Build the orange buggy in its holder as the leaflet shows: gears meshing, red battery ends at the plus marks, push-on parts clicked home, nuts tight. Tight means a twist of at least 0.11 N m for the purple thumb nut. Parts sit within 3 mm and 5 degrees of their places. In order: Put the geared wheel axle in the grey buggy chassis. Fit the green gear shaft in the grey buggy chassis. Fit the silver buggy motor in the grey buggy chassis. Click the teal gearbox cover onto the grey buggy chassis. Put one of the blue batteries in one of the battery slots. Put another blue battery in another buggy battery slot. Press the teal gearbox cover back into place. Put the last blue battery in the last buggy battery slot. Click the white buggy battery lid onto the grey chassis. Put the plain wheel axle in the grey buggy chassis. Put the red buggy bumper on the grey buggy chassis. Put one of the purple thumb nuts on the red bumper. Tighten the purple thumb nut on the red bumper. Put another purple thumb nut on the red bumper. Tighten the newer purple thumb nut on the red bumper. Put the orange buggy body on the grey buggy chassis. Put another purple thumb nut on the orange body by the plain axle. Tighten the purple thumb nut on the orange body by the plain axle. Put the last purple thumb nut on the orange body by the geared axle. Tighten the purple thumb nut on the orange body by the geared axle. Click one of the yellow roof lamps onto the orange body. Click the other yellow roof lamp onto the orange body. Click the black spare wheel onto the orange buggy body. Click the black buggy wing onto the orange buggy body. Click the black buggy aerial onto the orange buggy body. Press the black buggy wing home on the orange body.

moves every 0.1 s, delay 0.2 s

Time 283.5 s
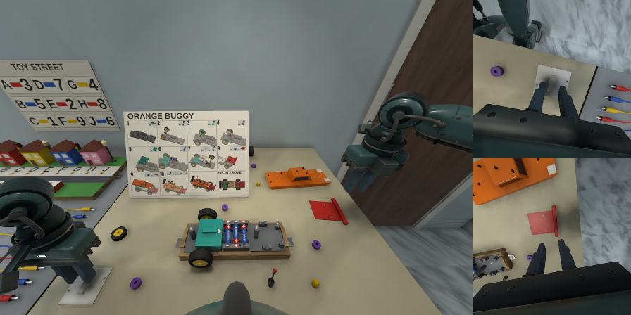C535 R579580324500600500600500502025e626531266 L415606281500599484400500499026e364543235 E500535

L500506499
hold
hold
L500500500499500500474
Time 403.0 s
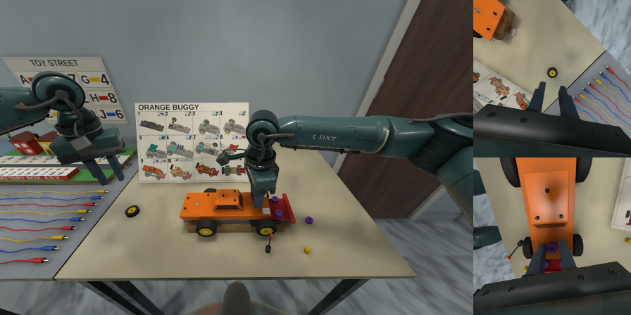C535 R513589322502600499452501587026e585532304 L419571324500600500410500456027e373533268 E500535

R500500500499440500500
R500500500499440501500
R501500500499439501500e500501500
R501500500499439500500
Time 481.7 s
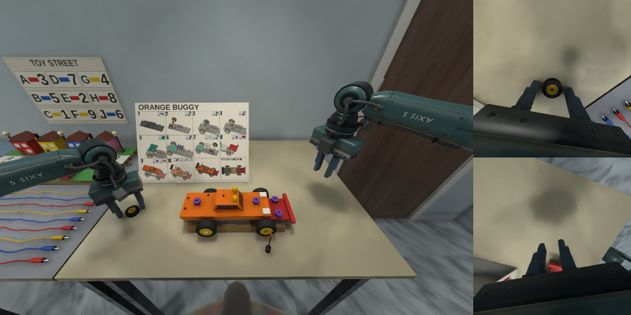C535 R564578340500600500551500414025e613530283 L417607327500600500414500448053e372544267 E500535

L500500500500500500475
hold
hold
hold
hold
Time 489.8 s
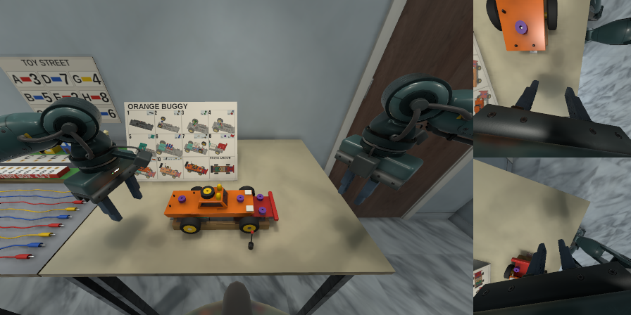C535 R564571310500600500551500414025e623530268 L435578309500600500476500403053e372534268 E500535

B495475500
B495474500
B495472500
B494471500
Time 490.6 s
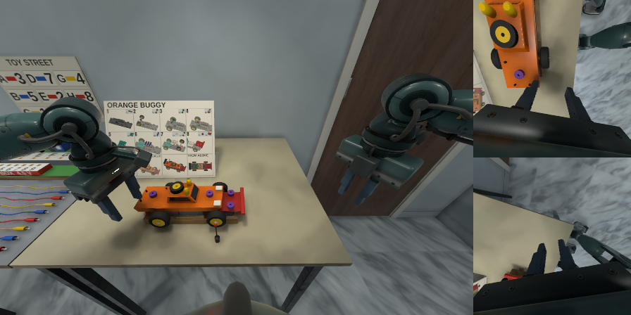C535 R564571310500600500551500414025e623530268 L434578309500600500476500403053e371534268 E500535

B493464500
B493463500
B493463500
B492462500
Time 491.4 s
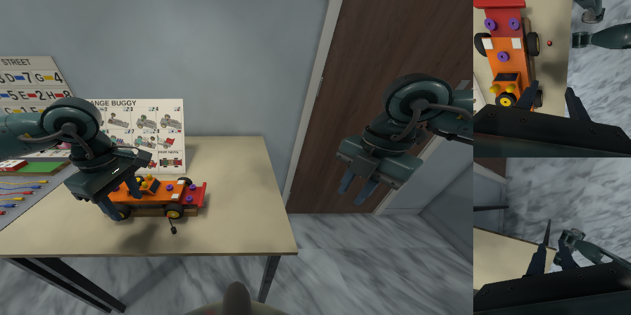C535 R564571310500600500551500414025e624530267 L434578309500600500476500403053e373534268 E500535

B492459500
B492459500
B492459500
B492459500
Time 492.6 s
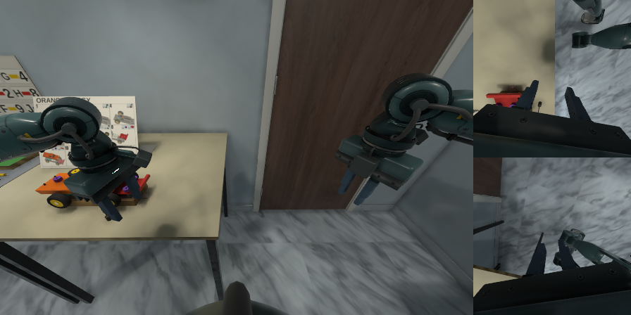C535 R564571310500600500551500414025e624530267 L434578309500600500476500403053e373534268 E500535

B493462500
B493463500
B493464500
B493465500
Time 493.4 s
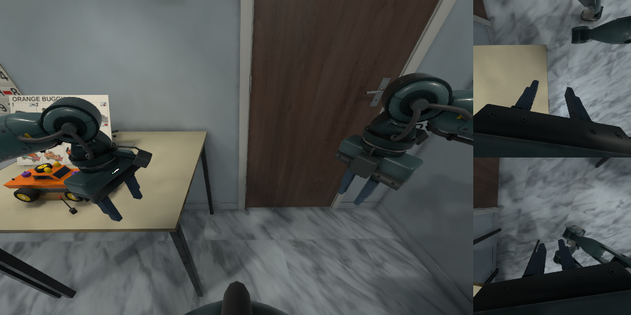C535 R564571310500600500551500414025e624530267 L434578309500600500476500403053e373534268 E500535

B494471500
B495472500
B495474500
B495476500
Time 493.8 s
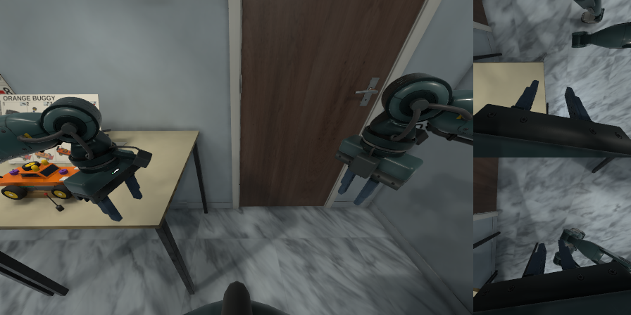C535 R564571310500600500551500414025e623530268 L434578309500600500476500403053e372534268 E500535

B496478500
B496480500
B496481500
B497483500
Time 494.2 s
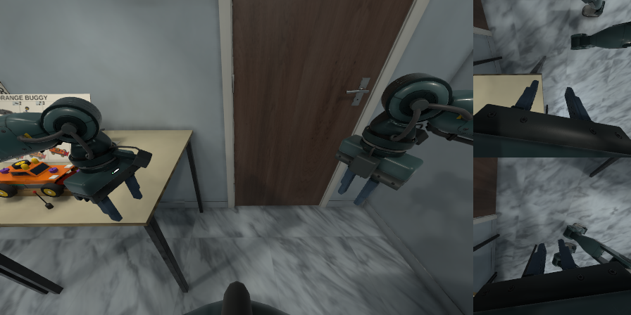C535 R564571310500600500551500414025e623530267 L434578309500600500476500403053e372534268 E500535

B497485500
B497487500
B498488500
B498490500
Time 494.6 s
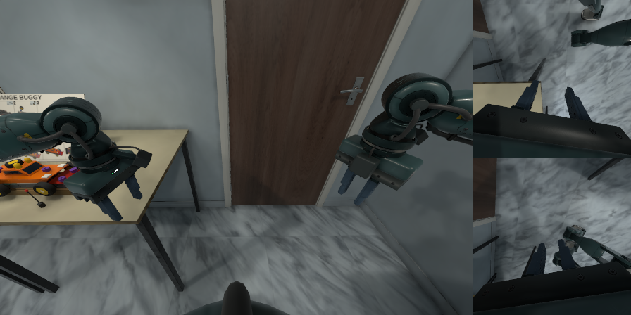C535 R564571310500600500551500414025e624530267 L434578309500600500476500403053e373534268 E500535

B499492500
B499495500
B499497500
hold
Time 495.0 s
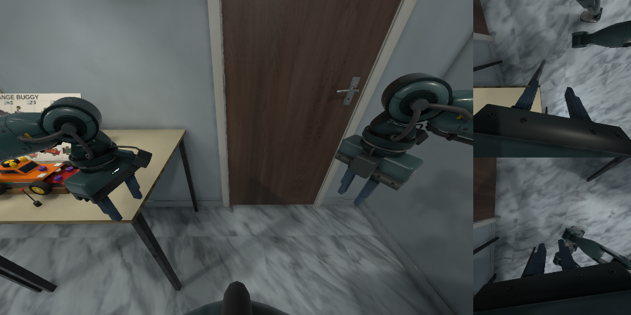C535 R564571310500600500551500414025e624530267 L434578309500600500476500403053e373534268 E500535

B503500500
B510500500
B518500500
B526501500
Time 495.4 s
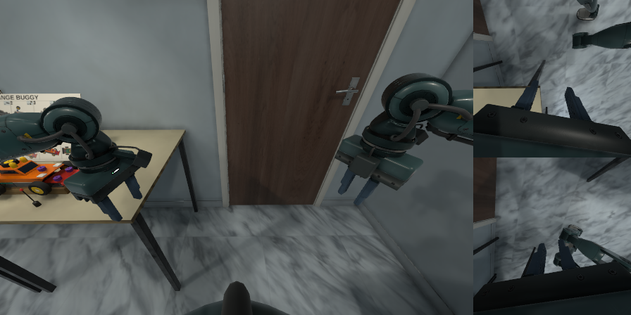C535 R564571310500600500551500414025e624530267 L434578309500600500476500403053e373534267 E500535

B533501500
B541502500
B547502500
B553502500
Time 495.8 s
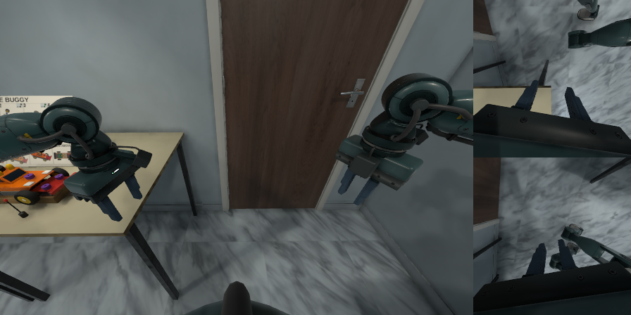C535 R564571310500600500551500414025e624530268 L434578309500600500476500403053e373534268 E500535

B558502500
B563503500
B566503501
B569503501
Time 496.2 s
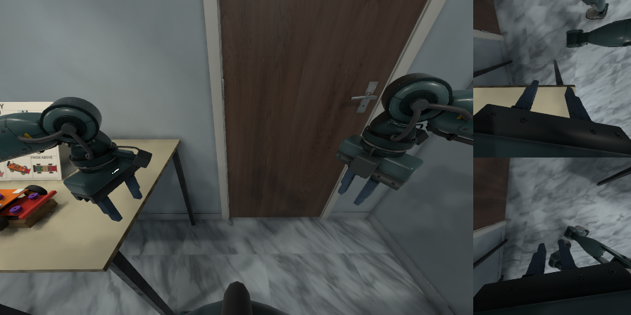C535 R564571310500600500551500414025e624530267 L434578309500600500476500403053e373534268 E500535

B571503500
B572503500
L500500500 B572503500
B571503501
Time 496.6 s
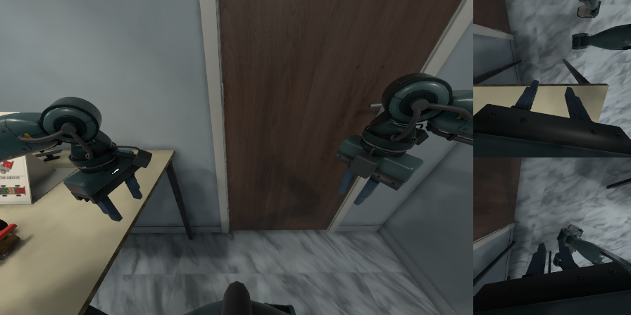C535 R564571310500600500551500414025e625530263 L434578309500600500476500403053e373534264 E500535

B570503501
B567503500
B563502500
B559502500
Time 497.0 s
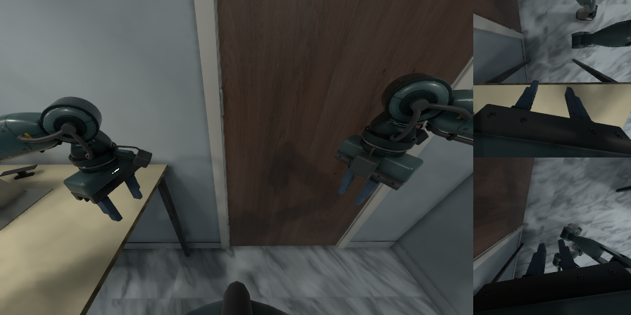C535 R564571310500600500551500414025e624530267 L434578309500600500476500403053e373534268 E500535

B554502501
B548502500
B541502500
B535502500
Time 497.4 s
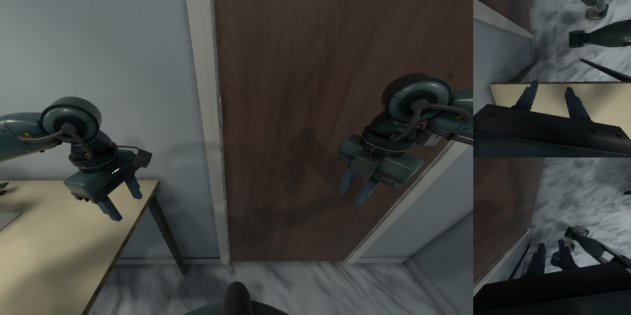C535 R564571310500600500551500414025e624530267 L435578309500600500476500403053e373534267 E500535

B527501500
B520501500
B512500500
hold
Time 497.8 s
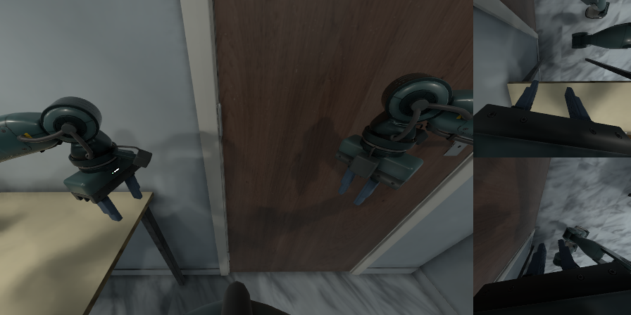C535 R564571310500600500551500414025e624530267 L434578309500600500476500403053e373534268 E500535

hold
hold
hold
hold
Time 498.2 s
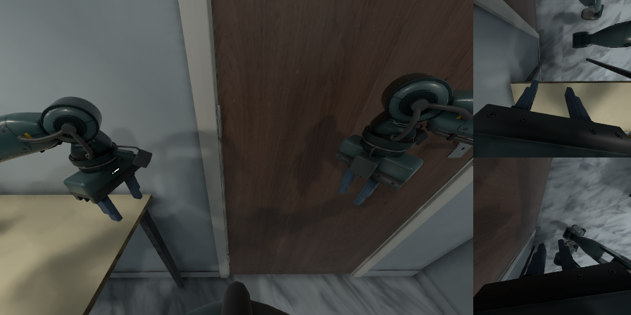C535 R564571310500600500551500414025e624530267 L435578309500600500476500403053e373534268 E500535

hold
L499496499500492503500
L497493498501482507500
L496497496504469513500
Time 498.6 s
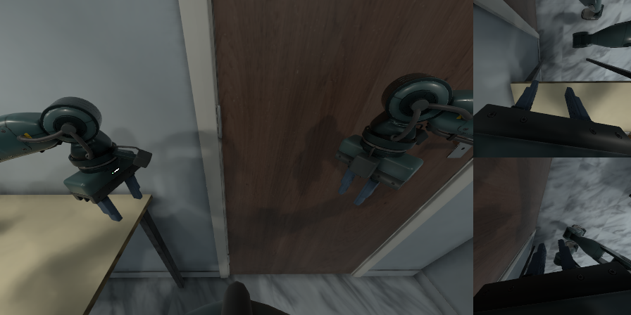C535 R564571310500600500551500414025e624530267 L434578309498600500481500402053e373534268 E500535

L494503495507458517500
L493507495510454519500e514488519
L494509495513453519500e517477519
L494510495517454519500e521464517
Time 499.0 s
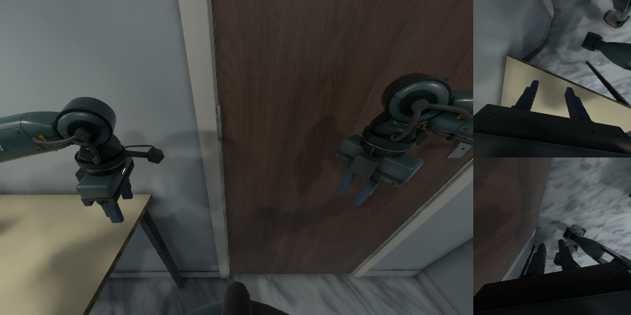C535 R564571310500600500551500414025e624530267 L432578307475597502535511407053e378530275 E500535

L493510494521455519500e527463518
L492510495524457518500e529469518
L492509496527459517500e530478520
L490508497531460517500e527488520
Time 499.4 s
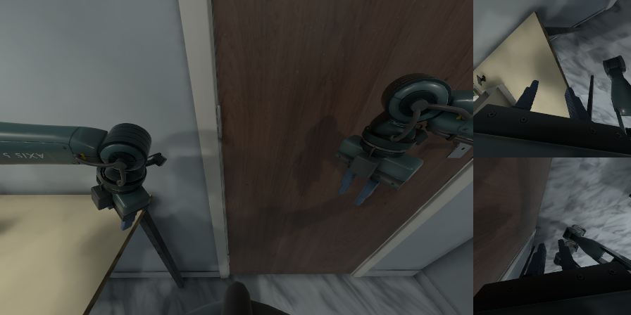C535 R564571310500600500551500414025e624530267 L429583305448585504575548454053e388516282 E500535

L488506499534462516500e524496519
L485503502536465514500
L481499506539467513500e516494509
L474493512541469510500e508487499
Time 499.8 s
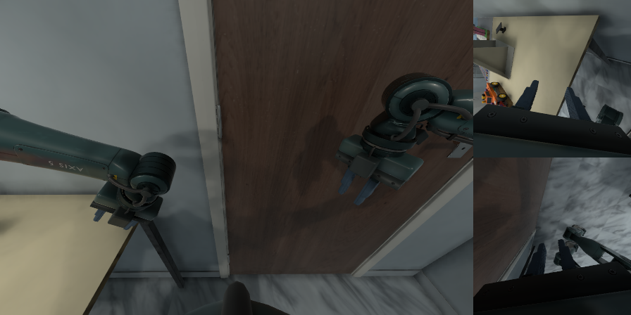C535 R564571310500600500551500414025e624530267 L424585305427568506567569527053e398513290 E500535

L466487518541472507500e493488488
L457482523536478502500e475493475
L451480526529484498500e461502465
L445484522521489497500
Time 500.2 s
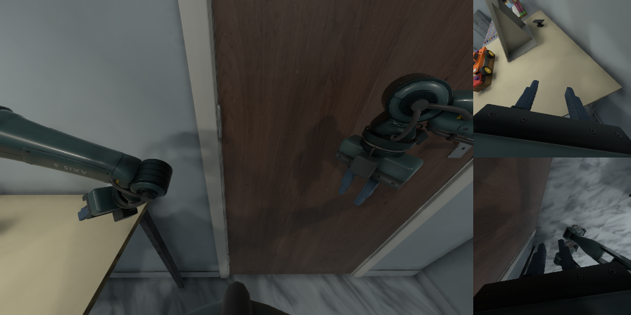C535 R564571310500600500551500414025e624530267 L409580312417556509538542582053e396509285 E500535

L440492516514492498500
L437499510508495498500e458531456
L437503505503497499500e458546454
L436508500500498499500e466551455
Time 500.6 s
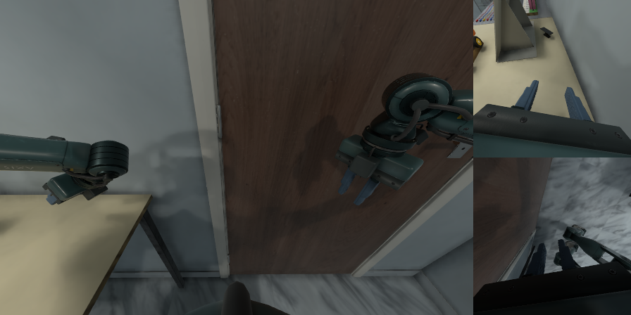C535 R564571310500600500551500414025e624530267 L381576320419557511526519595053e378516268 E500535

L437511497498499500500e475546457
L437513494496501500500e484539462
L436515493494501501500e489529467
L437515494495501501500
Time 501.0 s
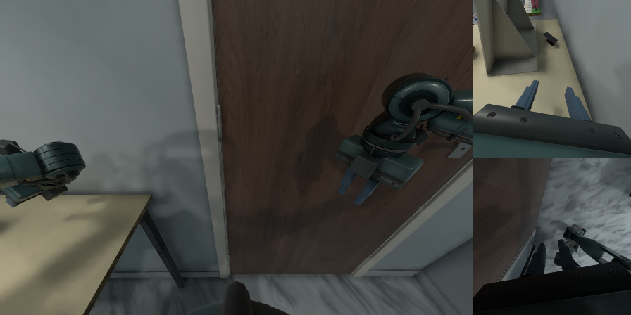C535 R564571310500600500551500414025e625530267 L355581319419558508525522594053e367535250 E500535

L437514495496501501500
L437514496497500501500
L437514498498498502500
L437513502502497503500
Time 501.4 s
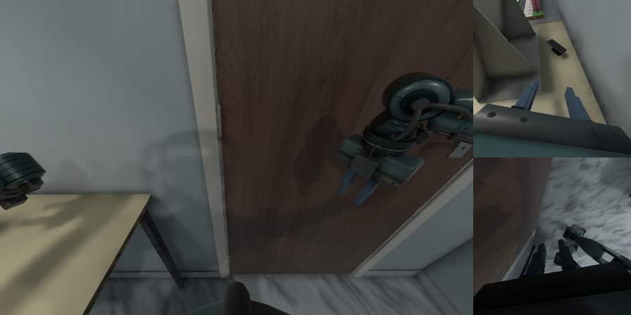C535 R564570310500600500551500414025e624530267 L331586317418558504524527593053e365541242 E500535

L438511507506495503500
L440510515515491505500
L445508522521489507500
L461509520518491507500
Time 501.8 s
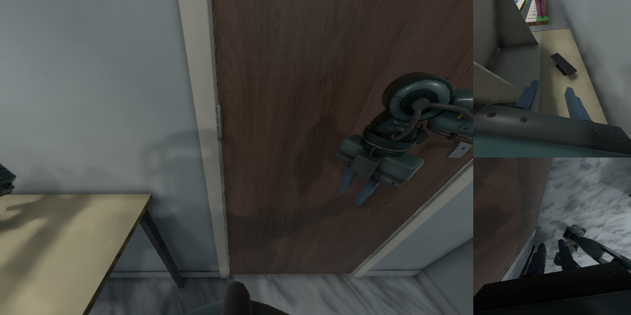C535 R564570310500600500551500414025e624530267 L302592321415552502511514598053e366540249 E500535

L479510513512495504500
L492507506
hold
hold
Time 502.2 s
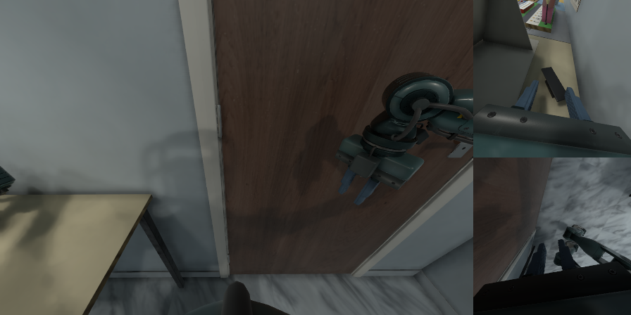C535 R564570310500600500551500414025e624530267 L293595326412547503503500600053e369542260 E500535

L500500501500500500500
hold
hold
L494503501500500500509
L487506502
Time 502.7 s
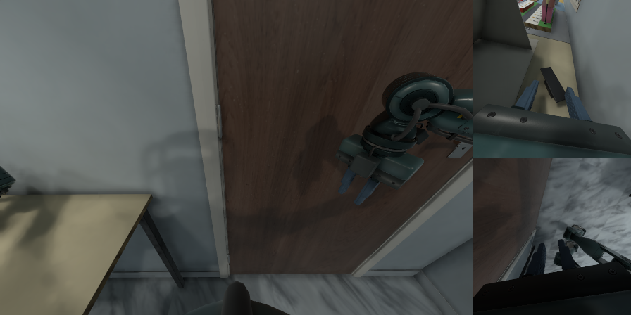C535 R564570310500600500551500414025e624530267 L293595326412547503503500600053e369542260 E500535

L482510502
L480510502
L483508502
L489505501501501501500
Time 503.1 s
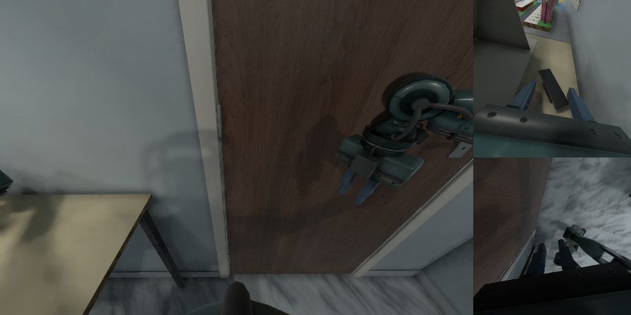C535 R564570310500600500551500414025e624530267 L287598326412547503503500600062e372545266 E500535

L494503500
L498501500500500500500
L500500501
L500500500
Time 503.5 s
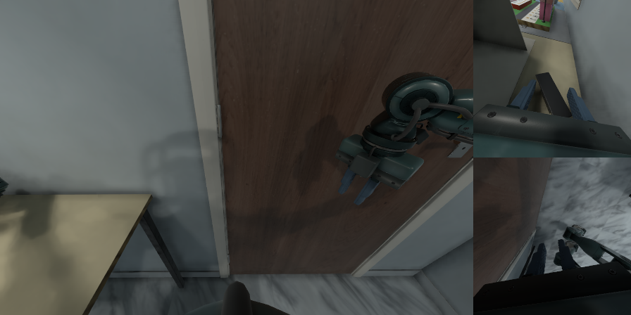C535 R564570310500600500551500414025e624530267 L283600327412547504504499600062e374548269 E500535

hold
L500500500500500500460
L500500500500500500460
L500500500500500500460
L500500500500500500467
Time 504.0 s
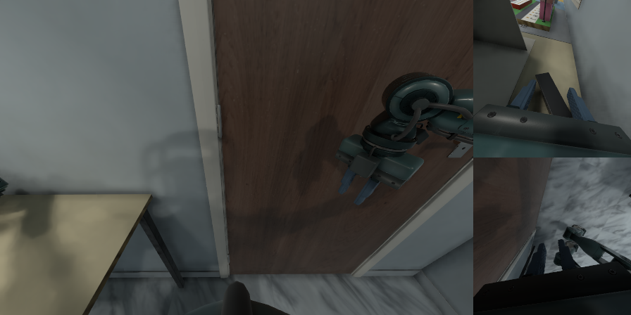C535 R564570310500600500551500414025e624530267 L283600327412547503504500600057e374548269 E500535

hold
hold
hold
hold
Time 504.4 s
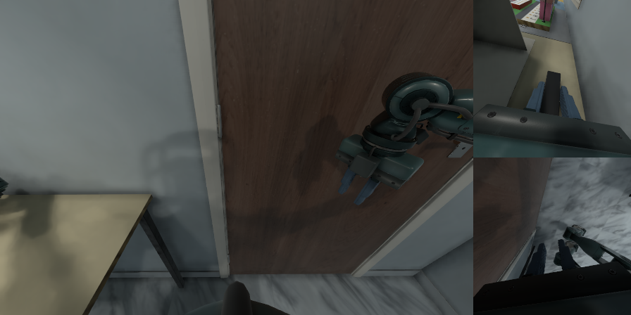C535 R564570310500600500551500414025e624530267 L283600327412547503504500600029e374548269 E500535

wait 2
L502491499
L506483498499501499500
L518483493498502498500
L532487489498503497500
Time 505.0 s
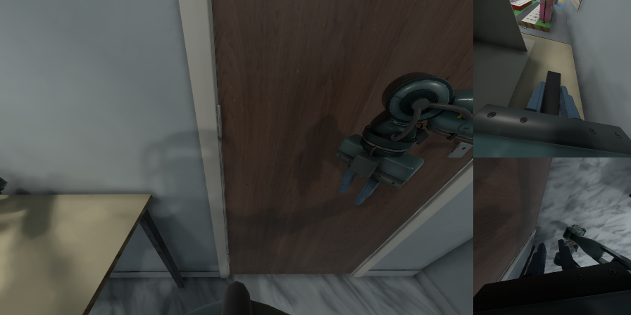C535 R564570310500600500551500414025e624530267 L285596326412548504505501600029e372545266 E500535

L542490488498504496500
L552493489497505494500
L560496491497506493500
L564497493498507492500
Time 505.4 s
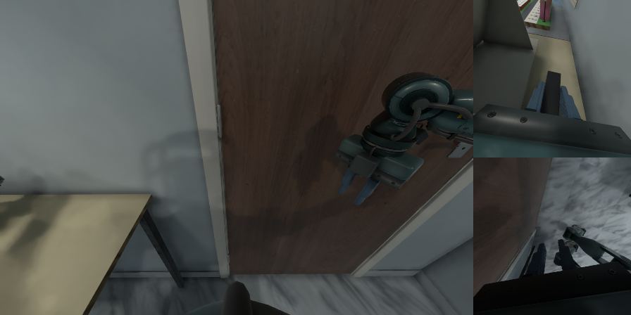C535 R564570310500600500551500414025e624530267 L305592321416554508512504599029e366541248 E500535

L564497496498507492500
L564497498498507492500
L565496500499508492500
L565496500500508492500
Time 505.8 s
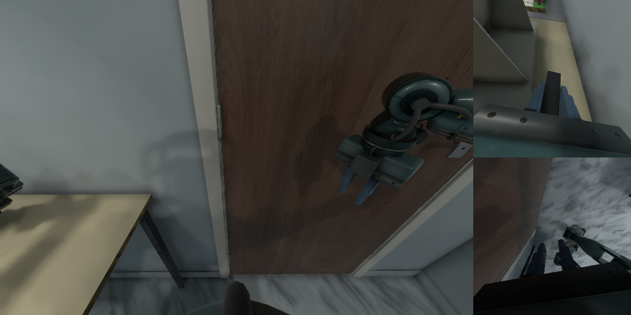C535 R564570310500600500551500414025e624530267 L329590320423562515522504598029e364543238 E500535

L565496500500508493500
L565497500500509493500
L566496501500509493500
L566496502500509493500
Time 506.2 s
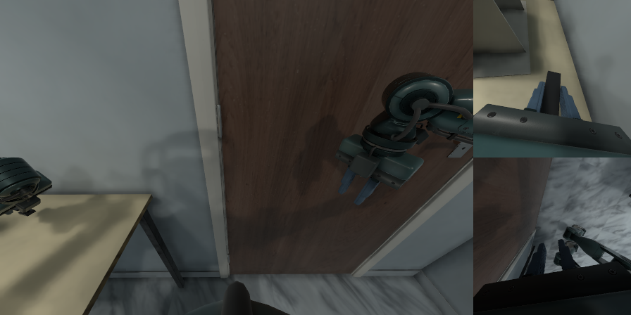C535 R564570310500600500551500414025e624530267 L356588319432569525534500594029e364543237 E500535

Re499500500 L566496502500509493500e503489523
L566496501501509494500
L566495501501509495500
L566496500500510495500
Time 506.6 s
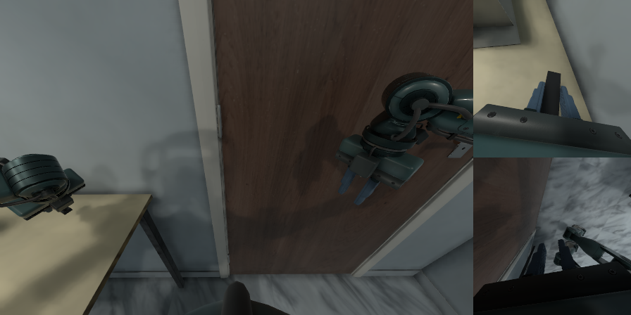C535 R564571310500600500551500414025e624530267 L388585320443574535548495588029e365539246 E500535

L566495499499510495500
L566495497499510497500e519479547
L566495496499511498500e527478551
L565495494498512500500e535479553
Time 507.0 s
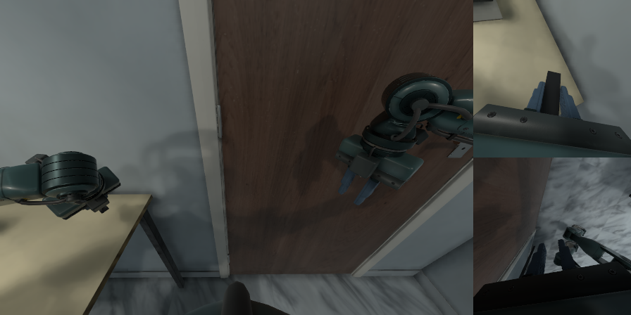C535 R564571310500600500551500414025e624530267 L415583319452577543560493580029e371532264 E500535

L565495491495513502500e544475554
L564494486492516506500e557460550
L562494485491520507500e560459540
L560494491492525504500e548473527
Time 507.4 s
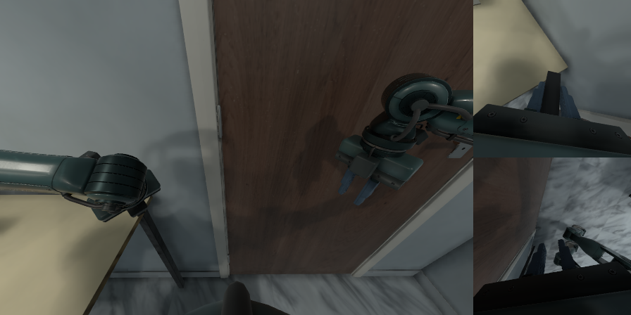C535 R564571310500600500551500414025e624530267 L439581315457578546574500568029e390520286 E500535

L559495500495529499500e532489518
L555496506499531495500e518497510
L551496508503530494500e510501507
L547496510506529493500e506502504
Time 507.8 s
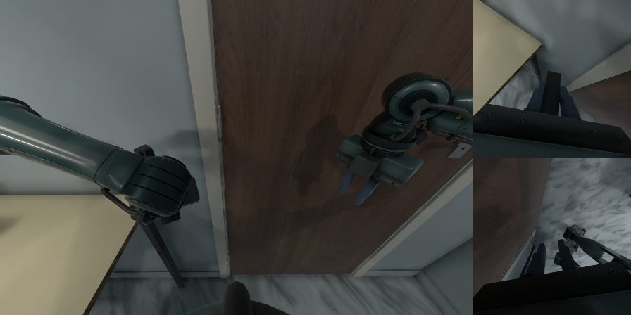C535 R564571310500600500551500414025e624530267 L466578314480580557596504528029e406513295 E500535

L545495511508528493500
L543494511510527494500
L544494510513526495500
L545494508515524496500e512505509
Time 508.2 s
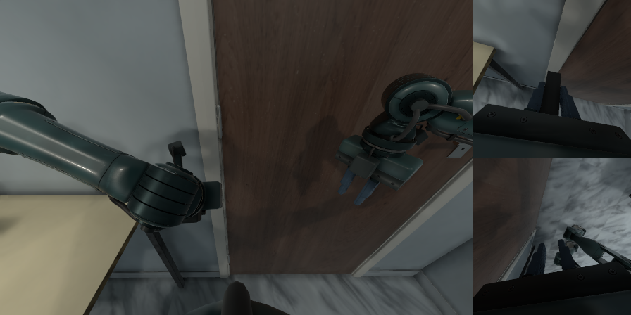C535 R564571310500600500551500414025e624530267 L485576318511572568599495489029e409514297 E500535

L546493504516523496500e518505510
L548492497518522497500e526507513
L546493489517518497500e534506514
L535496483511511498500e536504511
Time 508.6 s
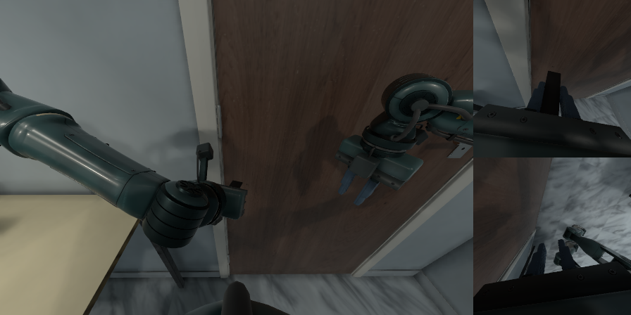C535 R564571310500600500551500414025e625530267 L504573318538553576590498457029e417516301 E500535

L522497483506505499500e529501507
L510498490
hold
hold
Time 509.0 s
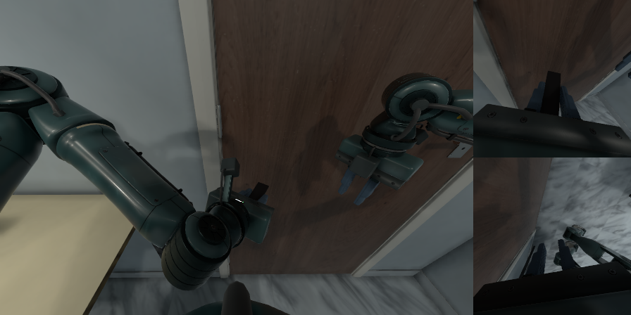C535 R564571310500600500551500414025e624530267 L512572312544547577587501450029e429517305 E500535

hold
B497500500
B490501500
B482501500
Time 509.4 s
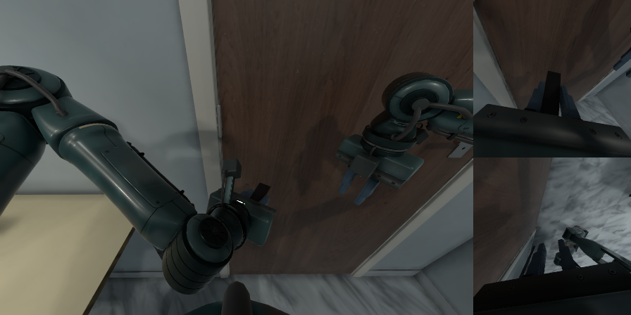C535 R564571310500600500551500414025e624530267 L512572312544547577587500450029e428517304 E500535

B474502500
B467503500
B460503500
B453503500
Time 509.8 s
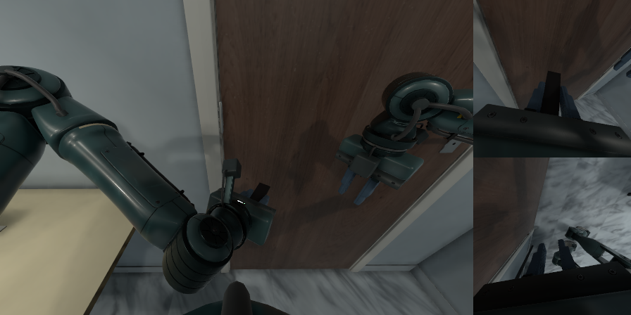C535 R564571310500600500551500414025e625530269 L512572312544547577587500450029e429517307 E500535

B447504500
B442505499
B438505499
B434505500
